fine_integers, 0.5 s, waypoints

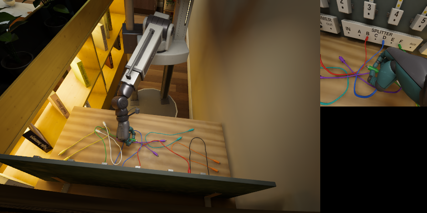R 644 -186 53, 16 42 -89, 93 -36 0, 0, tips 18 35 106, 19 55 103, 7 32 73, -8 28 67, -17 30 58. Base. Camera 1011 -161 899, -57 15 -81, 12 99 9
64393,-18633,5273,-23306,-15991,-5531,0,1806,3524,10605,1943,5475,10302,683,3178,7327,-791,2802,6703,-1678,3021,5845,0,0,0

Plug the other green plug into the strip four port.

61487,-17332,12344,-23084,-16133,-5559,54,2016,5499,9011,2409,3618,8816,684,3242,7014,-786,2908,6273,-1640,3066,5819,-35,55,-2
